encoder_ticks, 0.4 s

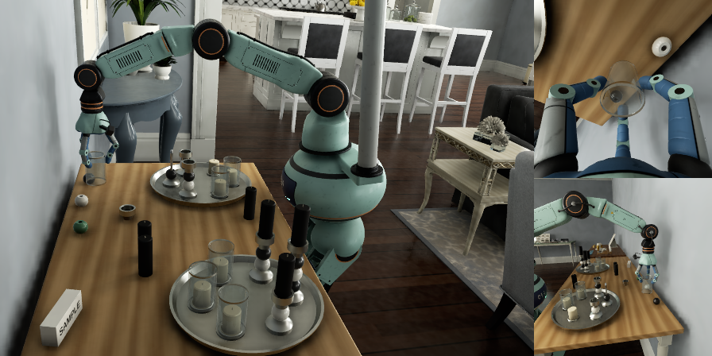R joints 4 56 53 0 64 -11, 651 -53 109, 0 0 -100, 99 11 0, 52, tips 0 -34 146, 29 17 146, -30 17 146. Torso joints 280. Base. Camera 488 1328 650, -24 -89 -39, -97 22 9
2098,2681,2654,2052,2771,1923,52,0,-34,146,29,17,146,-30,17,146,280,0,0,2048

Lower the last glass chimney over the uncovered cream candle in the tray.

2145,2505,2898,2058,2707,1866,37,0,-19,142,10,6,139,-11,6,139,280,0,0,2048
